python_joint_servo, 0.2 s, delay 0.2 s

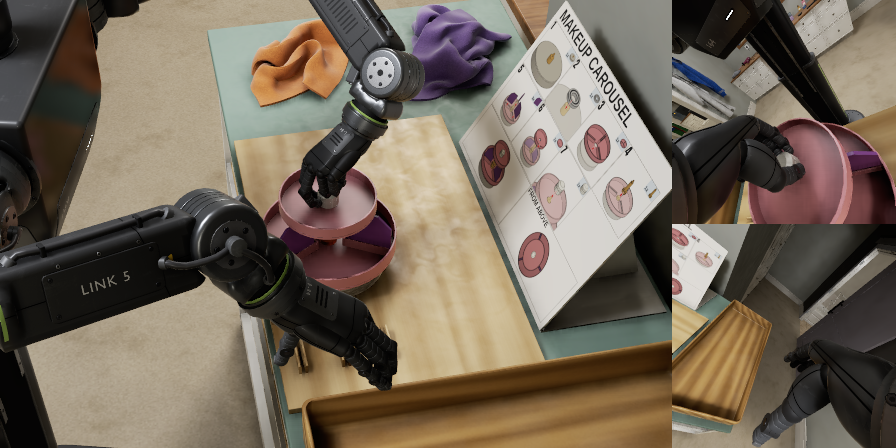R joints -4 118 16 121 95 -55 44, 462 -319 378, 0 0 -100, 100 0 0, 81, tips 13 -10 103, 18 89 104, 3 90 105, -11 90 102, -24 88 86. L joints 95 45 -115 97 130 -73 -105, 413 164 145, -1 0 -100, 80 60 -1, 18, tips 22 -25 104, 20 -54 105, 5 -57 105, -8 -34 50, -18 -33 45. Torso joints 830. Base. Camera 516 -970 1205, -6 71 -70, 100 8 0
right.servo_j([-0.078, 2.060, 0.282, 2.114, 1.654, -0.965, 0.763])
right.gripper.move(0.081)
right.move_thumb(0.013, -0.010, 0.103)
right.move_index(0.018, 0.089, 0.104)
right.move_middle(0.003, 0.090, 0.105)
right.move_ring(-0.011, 0.090, 0.102)
right.move_little(-0.024, 0.088, 0.086)
left.servo_j([1.664, 0.777, -2.015, 1.700, 2.277, -1.282, -1.829])
left.gripper.move(0.018)
left.move_thumb(0.022, -0.025, 0.104)
left.move_index(0.020, -0.054, 0.105)
left.move_middle(0.005, -0.057, 0.105)
left.move_ring(-0.008, -0.034, 0.050)
left.move_little(-0.018, -0.033, 0.045)
torso.move(0.830)
base.move(0.000, 0.000, 0.000)

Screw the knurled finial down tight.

right.servo_j([-0.077, 2.059, 0.282, 2.115, 1.654, -0.966, 0.763])
left.servo_j([1.667, 0.774, -2.015, 1.701, 2.275, -1.280, -1.821])
left.gripper.move(0.029)
left.move_thumb(0.020, -0.018, 0.104)
left.move_index(0.020, -0.062, 0.105)
left.move_middle(0.005, -0.063, 0.105)
left.move_ring(-0.008, -0.033, 0.051)
left.move_little(-0.017, -0.033, 0.046)
